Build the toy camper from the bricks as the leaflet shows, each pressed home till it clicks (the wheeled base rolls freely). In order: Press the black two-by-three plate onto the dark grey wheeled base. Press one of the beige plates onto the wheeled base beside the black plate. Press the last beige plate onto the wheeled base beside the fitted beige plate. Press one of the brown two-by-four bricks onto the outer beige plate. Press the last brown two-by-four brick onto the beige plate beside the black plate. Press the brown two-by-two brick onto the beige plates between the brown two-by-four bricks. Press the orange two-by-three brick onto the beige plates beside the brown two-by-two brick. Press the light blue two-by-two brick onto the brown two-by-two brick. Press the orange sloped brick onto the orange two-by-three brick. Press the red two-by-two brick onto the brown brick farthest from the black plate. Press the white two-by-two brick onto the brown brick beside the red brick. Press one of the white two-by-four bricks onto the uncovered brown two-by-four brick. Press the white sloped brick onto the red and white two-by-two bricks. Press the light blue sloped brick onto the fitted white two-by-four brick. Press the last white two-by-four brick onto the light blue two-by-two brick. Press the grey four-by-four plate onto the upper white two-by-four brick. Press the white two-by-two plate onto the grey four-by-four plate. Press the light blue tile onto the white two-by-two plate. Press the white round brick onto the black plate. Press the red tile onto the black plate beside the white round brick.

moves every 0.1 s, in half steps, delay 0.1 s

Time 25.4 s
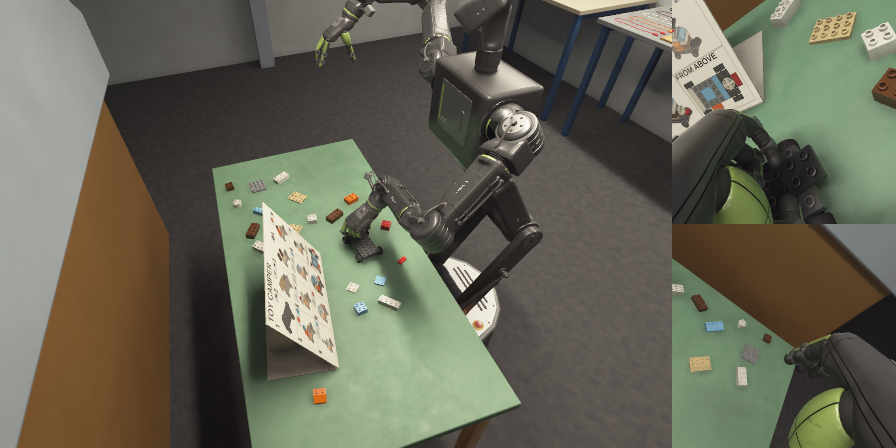C544 R494639592501600500404500471096t515488623i521606624m504606625r487607622l472604602e578604641 L505750495499600508591498540016t519475606i518433606m507455563r490457556l478458551e551684429

L506508492498500499500e498496500
L505506495
hold
L503508497
hold
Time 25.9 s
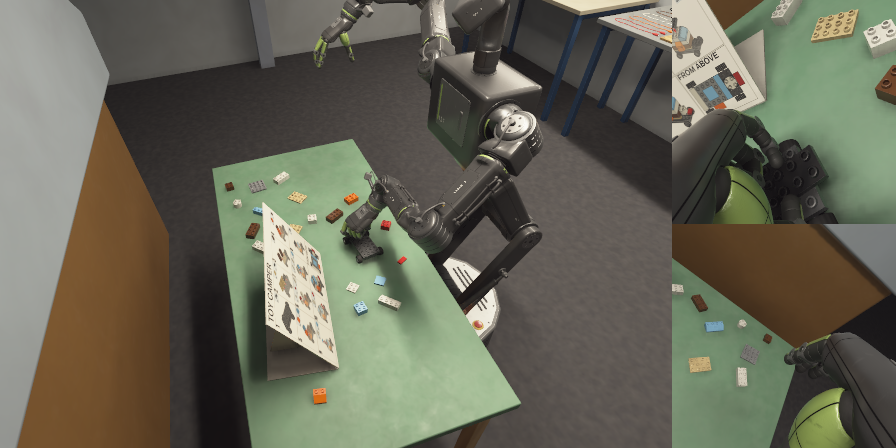C544 R493639592501600500404501471096t515488623i521606624m504606625r487607622l472604602e578603641 L505750494499600507591498541016t519475607i518434607m507455563r490457556l478458551e551683429

Lt500489496i501511496
Lt500496499i500504499
L503506497t500501500i500499500
L503504497t500504500i500497500
L503500497t500506500i500495500
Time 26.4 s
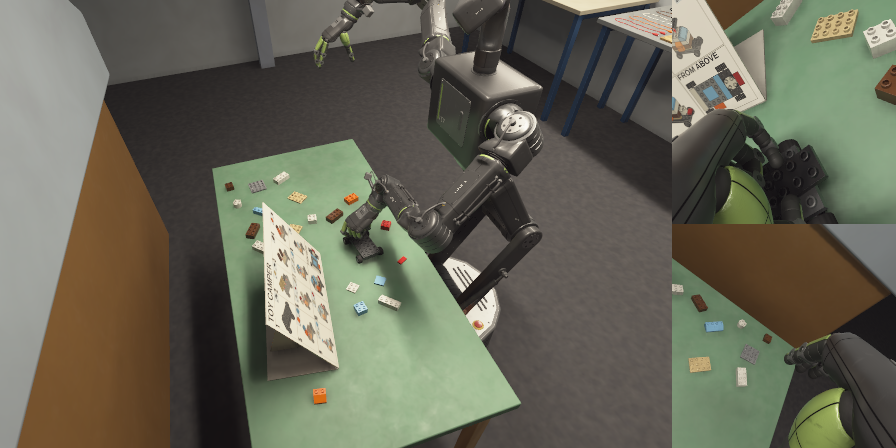C544 R493639592501600500404501471096t515488623i521606624m504606625r487607622l472604602e578603641 L505750494499600507591498540017t519476606i518433607m507455563r490457556l478458551e551683429

L501480498t498513506i498481509m500501505r500502504l500502504
L500460498t496518511i497481509m500502507r500501503l500501503
L493454498498498500500t497509507i498488507m500501508r500502506l501502505
L484460494496498499500i499499502m500500506r500501504l501501503
L465478490491498498500t498498499r500500504e476478512
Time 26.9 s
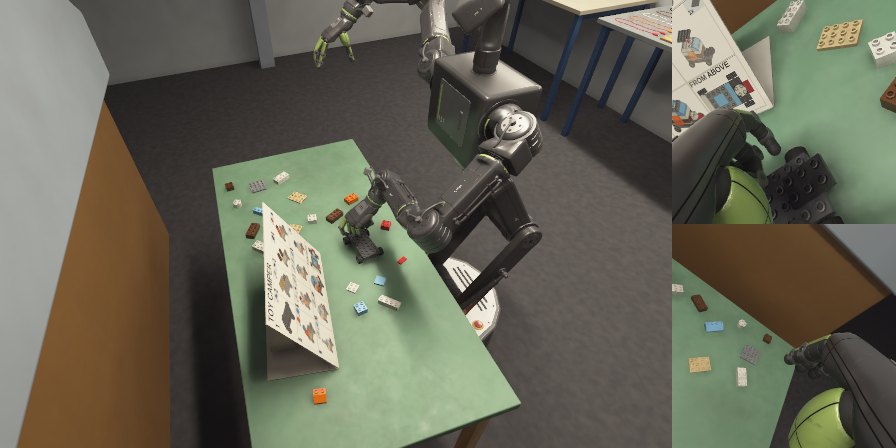C544 R493639592501600500404501471096t515488623i521606624m504606625r487607622l472604602e578603641 L503742493500600505591498541042t515492616i515414617m507457572r490459562l479461556e549680428

L455496486489496498500t500498500m500499502r500500502l500500502e476482520
L469500491r500500502
Lr500500502l500500502
L501498498500500500500m500500501r500500502
Lr500501501l500500501
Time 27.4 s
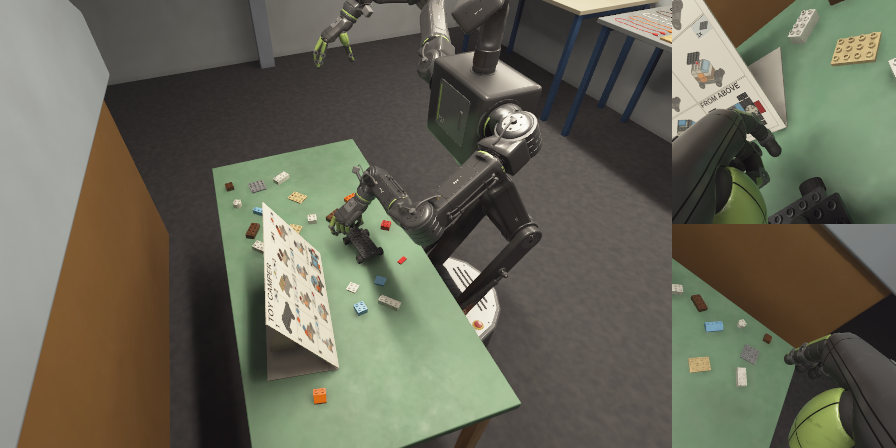C544 R493639592501600500404501471096t515488623i521606624m504606625r487607622l472604602e578603641 L496741491501600500590499543040t515490616i515415617m507456574r490459565l478461559e546678431

L502500500r500501501
L504512499l501500501
L506524499
L505528497
L504528499
